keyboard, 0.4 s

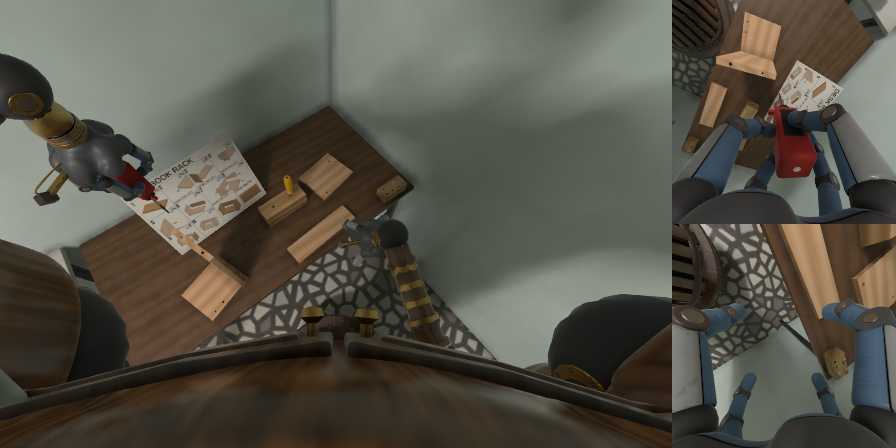R 111 921 367, -11 94 32, 56 -21 80, 144, tips 0 -82 179, 82 0 179, 0 82 179, -82 0 179. L -471 551 358, -10 99 9, -88 -4 -47, 29, tips 0 21 177, 12 -15 171, -25 -27 176, -35 13 180. Base. Camera 1079, 0 91 42, 100 0 0

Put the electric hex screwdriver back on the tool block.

L> x15 B 56 -61 -10.7
